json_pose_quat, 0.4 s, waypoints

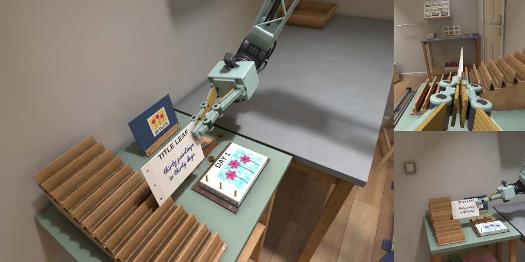R 886 136 172, 14 97 -21, 96 -18 -21, 1. Base. Camera 664 544 574, 36 -66 -66, -90 -42 -7
{"arm": {"position": [0.886, 0.136, 0.172], "rotation": [0.463, -0.639, -0.440, -0.428], "gripper": 0.001}, "base": [0.000, 0.000, 0.000]}

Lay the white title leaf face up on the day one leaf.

{"arm": {"position": [0.864, 0.062, 0.167], "rotation": [0.530, -0.679, -0.367, -0.352], "gripper": 0.000}}
